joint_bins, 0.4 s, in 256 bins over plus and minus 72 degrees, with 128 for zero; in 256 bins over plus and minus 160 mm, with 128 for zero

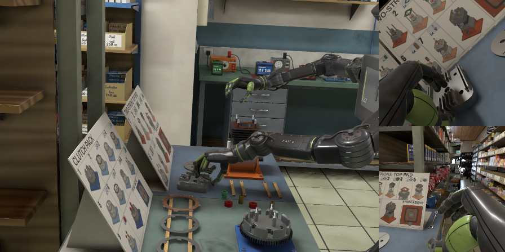R joints 57 84 -70 107 -165 0 -74, 540 -322 214, 48 62 -62, 86 -17 49, 47, tips 15 16 124, 21 78 126, 4 78 126, -13 78 122, -28 80 109. L joints 61 36 -78 80 18 -37 59, 665 161 35, 37 -4 -93, -90 21 -37, 44, tips 15 -17 124, 24 -76 125, 6 -76 125, -10 -40 66, -21 -39 60. Torso joints 464. Base. Camera 733 1591 611, 0 -96 -27, -100 -1 5

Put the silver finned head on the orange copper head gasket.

128 128 128 128 128 128 128 124 128 128 128 128 128 128 128 128 128 128 128 128 128 128 128 126 127 128 126 126 129 129 116 128 128 128 128 128 128 128 128 128 128 128 128 128 128 128 128 128 128 128
